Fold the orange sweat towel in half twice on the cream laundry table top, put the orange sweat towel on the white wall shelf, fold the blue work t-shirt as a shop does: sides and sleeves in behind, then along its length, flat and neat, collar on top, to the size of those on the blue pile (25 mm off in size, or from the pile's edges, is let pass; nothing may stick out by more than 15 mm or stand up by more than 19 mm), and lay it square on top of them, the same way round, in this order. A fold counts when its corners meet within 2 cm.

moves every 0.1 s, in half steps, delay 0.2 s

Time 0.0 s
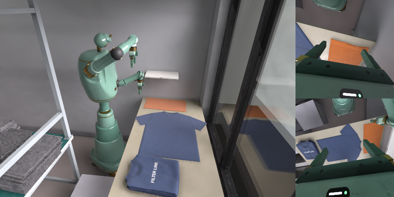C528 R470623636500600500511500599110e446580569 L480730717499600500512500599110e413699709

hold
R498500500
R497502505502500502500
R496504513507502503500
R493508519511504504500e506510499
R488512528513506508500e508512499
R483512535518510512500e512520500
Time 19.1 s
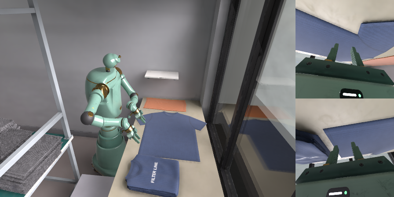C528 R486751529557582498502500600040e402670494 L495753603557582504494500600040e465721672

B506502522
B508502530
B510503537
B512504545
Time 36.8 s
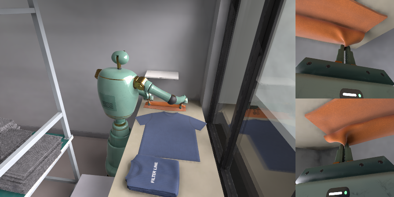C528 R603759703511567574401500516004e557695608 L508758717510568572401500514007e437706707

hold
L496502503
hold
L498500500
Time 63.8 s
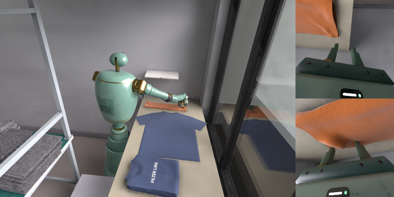C528 R605770705507584554401500513068e551700628 L486750723518586547407500536040e406710715

hold
hold
hold
R500492502
R503484504
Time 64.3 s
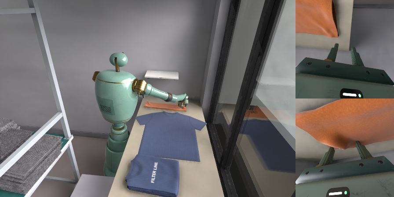C528 R605770705507584554401500513068e551700629 L486750723518586547407500536040e406710715

R503476504
R503468504
R499466496496500501500
R498466488494500501500
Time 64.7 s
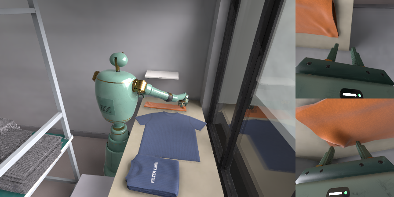C528 R606767706508584554401500513068e552699627 L486750723518586547407500536040e406710716

R497466476494500501500
R495470466494500503500
R492476459492500503500
R492482459494500501500
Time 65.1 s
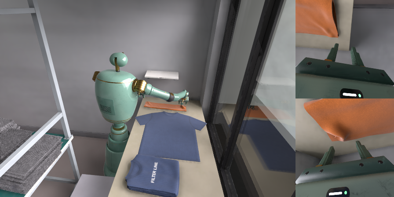C528 R606759702507586550401501514068e556696620 L486750723518586547407500536040e406710716

R493486465496500501500
R494492475
R496496486498500502500
hold
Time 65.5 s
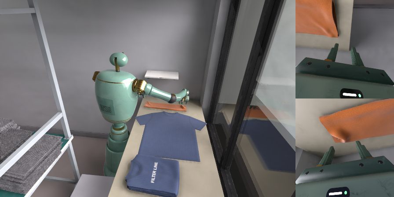C528 R604756694507588547401501514068e558694611 L486750723518586547407500536040e406710716

hold
hold
hold
B503501500
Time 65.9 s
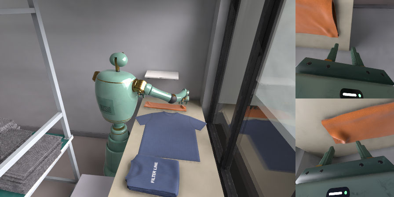C528 R604756693506588546401500514068e558694610 L486750723518586547407500536040e406710716

B508503500
B514505500
B519506500
B521507500
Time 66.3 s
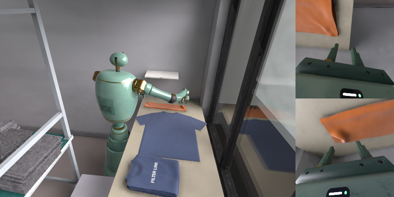C528 R604756697506588547401500514068e559694614 L486750726518586547407500536040e406710719

B522507500
B522507500
B519506500
B515505500
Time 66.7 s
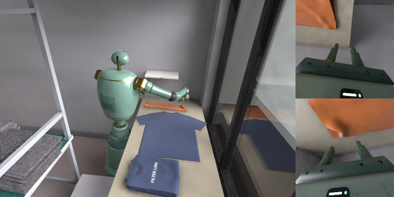C528 R606756707506588547401500514068e560694624 L488750736518586547407500536040e408710729

R499498496 B509503500
hold
hold
hold
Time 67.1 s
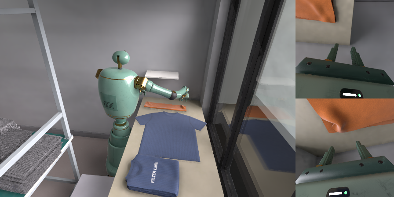C528 R607756711506588546401500514068e561694628 L488750741518587547407500536040e409710733

hold
R506502497500502500492
R511504492500506500475
R516506488500510500500
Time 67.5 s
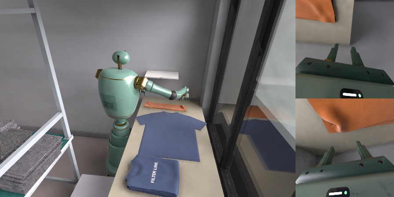C528 R607756711507588546401500515060e561694628 L488750741518586547407500536040e409710733

R520510485498514500478
R522514485498518500500
R522518485498520500479
R516522484498518500500
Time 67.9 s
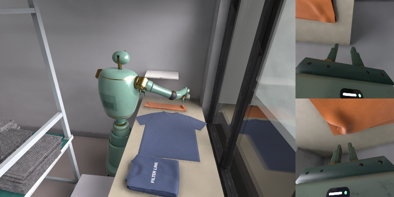C528 R612758708511589545403500525021e561694628 L488750741518586547407500536040e409710733

R508522489500516500500
R505526491500510498500
R501528492
R497526494500502500500
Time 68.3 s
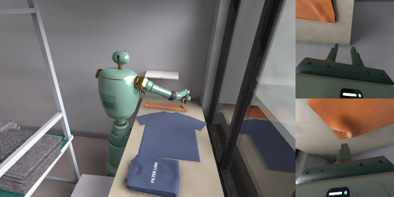C528 R614764705516589543406500535000e560696628 L488750740518586547407500536040e409710733

R495522497
R494518499
R494514501
hold
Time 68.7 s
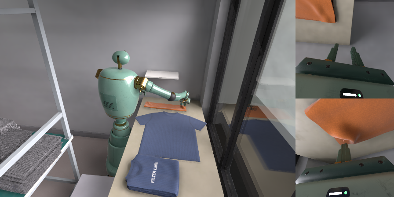C528 R613769704516589542407500536000e559698629 L488750740518586547407500536040e409710733

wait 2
R500500498
hold
R500502500
R500502500
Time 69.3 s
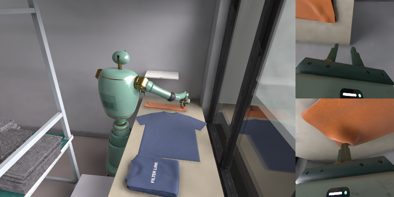C528 R613770704516589542407500536000e558699629 L488750741518586547407500536040e409710733

R500502500
R500502498
R500502500
R500502500
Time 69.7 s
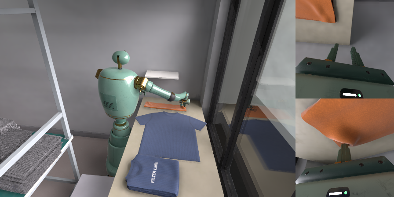C528 R613770704516589543407500536000e558699630 L488750740518586547407500536040e409710733

hold
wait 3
R502502500
R505502503
R507502507
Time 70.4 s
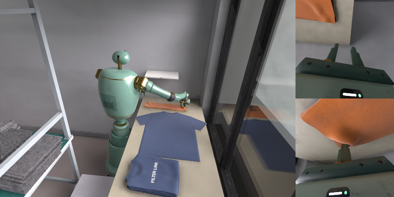C528 R613771704516589543407500536000e558699630 L488750740518586547407500536040e409710733

R507502509
R507502509
R509502507
R509502507
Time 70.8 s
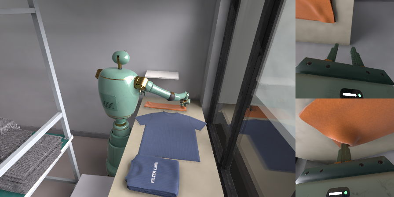C528 R615771706516589543407500536000e558699634 L488750740518586547407500536040e409710733

R509502509
R509502509
R507502509
R507502507
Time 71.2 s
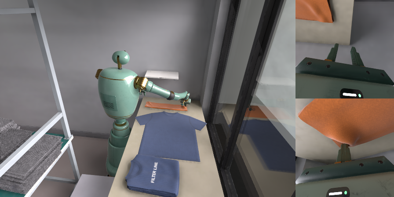C528 R617771707516589542407500536000e557699638 L488750740518586547407500536040e409710733

R509502507
R509502509
R509502509
R505502507
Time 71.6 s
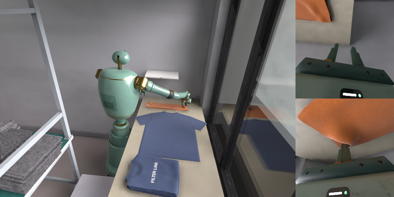C528 R618771709516589543407500536000e556698643 L488750740518586547407500536040e409710733

R503502504
hold
hold
hold
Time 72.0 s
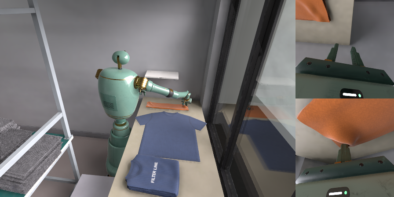C528 R619771710516589543407500536000e555697647 L488750740518586547407500536040e409710733

R500490500498496500510 L491494495
R498478498496490501512 L480490489
R496470499494486501500 L468488487
R496468499494482501504 L459490484498500500500
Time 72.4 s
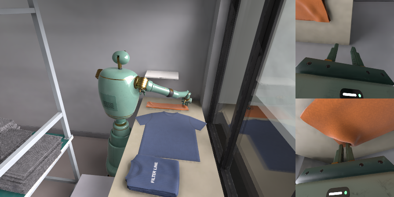C528 R620769710515590542406500533012e556696646 L486749739518586547407500536040e407710733

R493470495494476501500 L455496484496500501500
R490476489492472499504 L454502487496502503500
R488480484492472499500 L454504489496502503500
R483484480492472499503 L454506491494502503500
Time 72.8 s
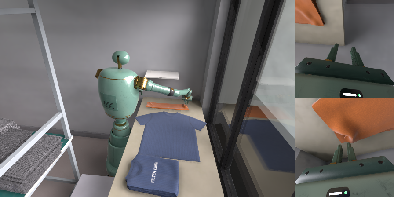C528 R618763709508592539401501516020e558693646 L477748736518587545407500537040e399713734

R480488475492472499500 L454510492494502503500
R480488471492472501504 L457512494496502503500
R479490469492472501500 L458512492496502503500
R479492469492472501504 L456512492494502503500
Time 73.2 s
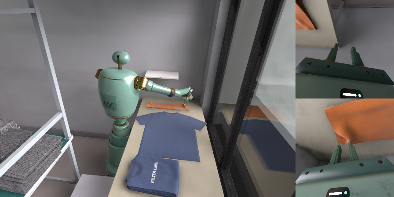C528 R614760703500594534400502495027e559693640 L468750735518589542408500539040e390714735

R481494468490472499500 L454514492494502503500
R482496470492472499504 L454516492496502503500
R485498470492472499500 L452518491494502503500
R488500473492472499505 L448520489494502503500e450494501
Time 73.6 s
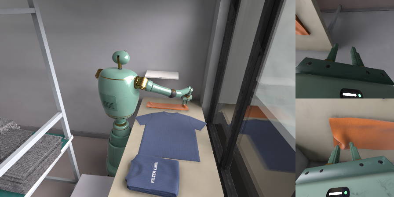C528 R610759697494596527403501474035e561693634 L458753733517591538409500540040e381715735

R490500475492472497500 L446528488494502503500
R492500475492472497504 L444534488492502503500
R492500475491472495500 L441542484492502503500
R492500475491472495504 L441546484492502503500
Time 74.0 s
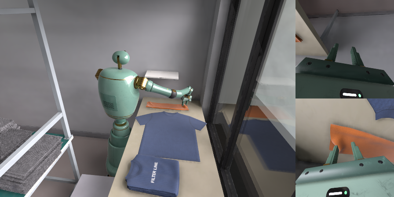C528 R608759691491598519411501454044e561692632 L446759731516593534409500542040e369714734

R495500477493476497500 L443546486494502503500
R497498482495480497500 L452542487494502503500
R498498486495484497500 L462532489496502503500
R499500490496488499500 L475522494
